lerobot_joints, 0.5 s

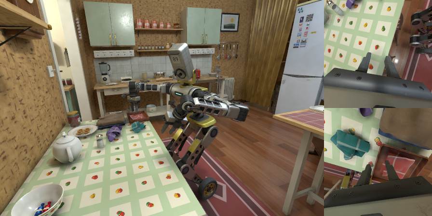R joints 93 47 -78 108 -84 100 41, 423 -185 862, 3 3 -100, 34 -94 -2, 40. L joints 74 83 -59 105 114 -80 -79, 421 333 891, 25 -49 -84, -93 11 -34, 40. Torso joints 238. Base. Camera 796 983 1268, -45 -84 -31, -87 48 -4
{"right_j1.pos": 92.8, "right_j2.pos": 47.4, "right_j3.pos": -78.3, "right_j4.pos": 107.8, "right_j5.pos": -84.3, "right_j6.pos": 100.1, "right_j7.pos": 41.4, "right_grip.pos": 36, "left_j1.pos": 74.4, "left_j2.pos": 83.3, "left_j3.pos": -58.8, "left_j4.pos": 104.6, "left_j5.pos": 113.8, "left_j6.pos": -80.2, "left_j7.pos": -79.0, "left_grip.pos": 36, "t1.pos": 237.5, "forward.pos": 0.0, "left.pos": 0.0, "turn_left.pos": 0.0}

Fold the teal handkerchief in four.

{"right_j1.pos": 93.4, "right_j2.pos": 40.9, "right_j3.pos": -80.4, "right_j4.pos": 101.0, "right_j5.pos": -85.0, "right_j6.pos": 101.0, "right_j7.pos": 20.3, "right_grip.pos": 36, "left_j1.pos": 74.4, "left_j2.pos": 83.2, "left_j3.pos": -58.8, "left_j4.pos": 104.6, "left_j5.pos": 113.8, "left_j6.pos": -80.3, "left_j7.pos": -79.0, "left_grip.pos": 36, "t1.pos": 236.8, "forward.pos": 0.0, "left.pos": -0.1, "turn_left.pos": 0.0}
